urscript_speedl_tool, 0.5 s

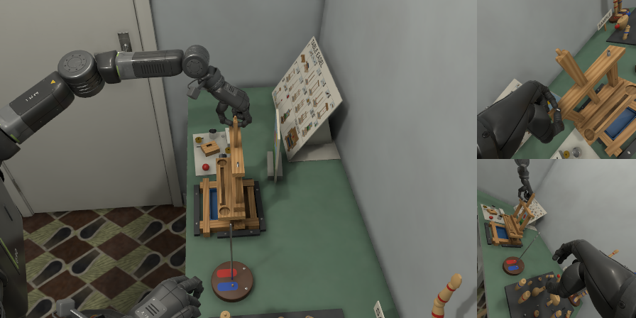R -107 711 330, 28 91 32, 60 -42 68, 46, tips 15 16 124, 24 77 125, 6 77 125, -10 40 66, -21 39 59. L -12 750 889, 1 100 1, -98 1 20, 2, tips 18 -34 106, 19 -57 108, 7 -44 67, -10 -42 60, -22 -40 54. Base. Camera 1021, 0 71 71, 100 0 0

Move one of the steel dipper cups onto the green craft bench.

speedl(in_tool([0.000, 0.000, 0.000, 0.00, 0.00, 0.00]), a=5) # right
rq_move(134) # right
set_thumb([0.000, 0.000, 0.000]) # right
set_index([0.000, 0.000, 0.000]) # right
set_middle([0.000, 0.000, 0.000]) # right
set_ring([0.000, 0.000, 0.000]) # right
set_little([0.000, 0.000, 0.000]) # right
speedl(in_tool([0.000, 0.000, 0.000, 0.00, 0.00, 0.00]), a=5) # left
rq_move(225) # left
set_thumb([-0.001, 0.008, 0.001]) # left
set_index([-0.002, -0.017, 0.000]) # left
set_middle([0.000, 0.000, 0.012]) # left
set_ring([0.000, 0.002, 0.010]) # left
set_little([-0.002, -0.001, 0.009]) # left
set_base([0.000, 0.000, 0.000])
